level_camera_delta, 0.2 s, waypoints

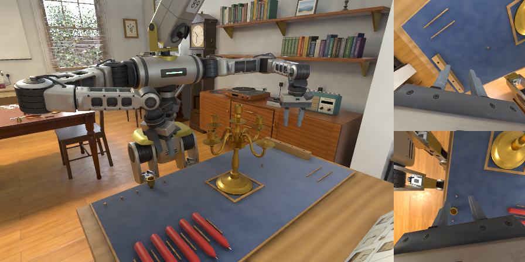R -114 344 725, 16 96 24, 85 -1 -53, 43. L 395 301 893, 0 100 0, -99 0 13, 43. Base. Camera 1316, 0 35 94, 100 1 0

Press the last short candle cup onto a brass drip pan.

R463542487509486496500 L500501500500500500500 B500500500
